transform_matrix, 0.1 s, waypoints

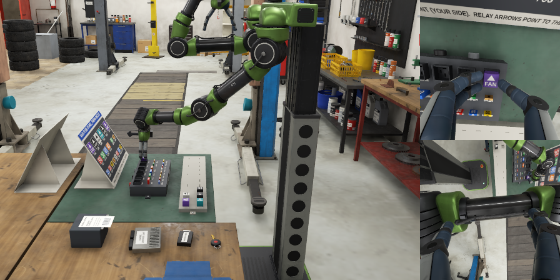R 258 -224 1500, 0 0 -100, 100 0 0, 126, tips 0 -75 146, 12 74 147, -12 74 147. L 636 -129 870, 6 0 -100, 0 -100 0, 26, tips 0 22 145, 12 -21 146, -12 -21 146. Base. Camera 358 1816 1647, -3 -94 -33, -100 2 2
right matrix: 0.000 1.000 -0.002 0.258 1.000 0.000 0.001 -0.224 0.001 -0.002 -1.000 1.500; gripper: 0.126; thumb: 0.000 -0.075 0.146; index: 0.012 0.074 0.147; middle: -0.012 0.074 0.147
left matrix: 0.998 -0.003 0.056 0.636 -0.003 -1.000 0.000 -0.129 0.056 0.000 -0.998 0.870; gripper: 0.026; thumb: 0.000 0.022 0.145; index: 0.012 -0.021 0.146; middle: -0.012 -0.021 0.146
base: 0.000 0.000 0.000

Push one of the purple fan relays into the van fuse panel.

right matrix: 0.000 1.000 -0.001 0.258 1.000 0.000 0.000 -0.224 0.000 -0.001 -1.000 1.500
left matrix: 0.998 -0.006 0.058 0.617 -0.005 -1.000 -0.006 -0.088 0.058 0.005 -0.998 0.890; gripper: 0.031; thumb: 0.000 0.025 0.145; index: 0.012 -0.024 0.146; middle: -0.012 -0.024 0.146
base: 0.001 0.000 -0.001
